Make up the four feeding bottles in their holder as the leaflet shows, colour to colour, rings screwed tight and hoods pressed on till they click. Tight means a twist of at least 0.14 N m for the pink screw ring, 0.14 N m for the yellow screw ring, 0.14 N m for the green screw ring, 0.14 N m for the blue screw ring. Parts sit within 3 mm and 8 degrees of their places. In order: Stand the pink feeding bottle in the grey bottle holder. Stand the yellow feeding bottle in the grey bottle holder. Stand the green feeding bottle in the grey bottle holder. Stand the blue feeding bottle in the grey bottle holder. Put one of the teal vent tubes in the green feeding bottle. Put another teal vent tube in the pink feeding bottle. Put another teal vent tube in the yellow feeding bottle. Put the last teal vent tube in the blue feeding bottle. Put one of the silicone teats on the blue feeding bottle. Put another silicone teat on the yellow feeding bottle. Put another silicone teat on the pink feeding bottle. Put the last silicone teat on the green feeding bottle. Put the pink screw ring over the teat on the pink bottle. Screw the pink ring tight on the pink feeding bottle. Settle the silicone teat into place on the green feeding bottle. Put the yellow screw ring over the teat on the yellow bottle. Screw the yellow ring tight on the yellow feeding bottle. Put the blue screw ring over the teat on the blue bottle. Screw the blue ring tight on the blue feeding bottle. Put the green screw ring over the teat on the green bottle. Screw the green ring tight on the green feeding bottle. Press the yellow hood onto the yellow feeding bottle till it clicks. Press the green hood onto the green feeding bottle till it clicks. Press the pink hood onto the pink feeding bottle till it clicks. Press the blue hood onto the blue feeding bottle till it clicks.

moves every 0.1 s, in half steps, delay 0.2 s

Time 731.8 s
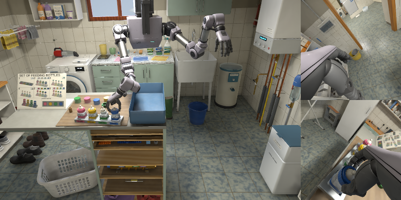C528 R432689565501600499401501516048t515514624i523577625m505577625r488543556l472540551e453635640 L615598591500600500485500599096t515512623i526395624m505394625r484394622l460398603e593615658

R499502504501514498500t499500500
R502502501501474498500t500500499i500501500m500501500
R503502503500434500500i500501500m500501500
R503500500500404500500t501498500i500503500m500503500
R500502503500392500500t501494500i501507500m500508499r500499503l500499502
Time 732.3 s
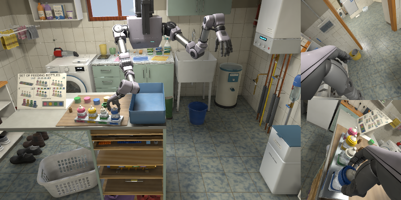C528 R432689565501600500403501524052t514512624i523578625m505579626r488543556l472540551e453635640 L615598591500600500485500599096t515512623i526395624m505394625r484394622l460398603e593615658

R499500502499386502500t501493500i501508500m500509499r500498506l500499504
R499500502499386502500t500496500m500506500r500497507l500499504
R499498502497388500500m500502500r500498506l500499505
R500498500498386499500r500499504l500499504
R500500500498388499500t500501500m500499500l500499503
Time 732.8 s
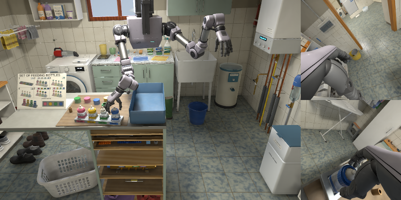C528 R433689565500600501421501439067t515506624i524587625m505588625r489540562l473539555e448654663 L615598591500600500485500599096t515512623i526395624m505394625r484394622l460398603e593615658

R498498499498386499500
R498498499498388499500r500500501l500500501
R501498498498388499500
R500498500500388497500
R499498502500386497500
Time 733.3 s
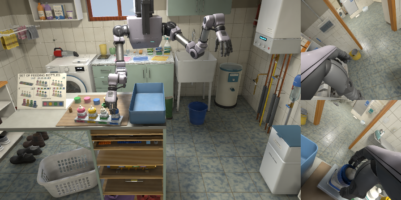C528 R433689566499600501510501400066t515506624i524587625m505587625r489540566l473538559e429657668 L615598591500600500485500599096t515512623i526395624m505394625r484394622l460398603e593615658

R498496499500388497500t500503500i500498500m500498500
R498498499501388496500t500506500i500495500m500495500
R497496497501392496500t500509500i499492500m500492500
R498496499500416497500t500511500i499490500m500490500
R500496500501448498500t500502500i500499500m500499500
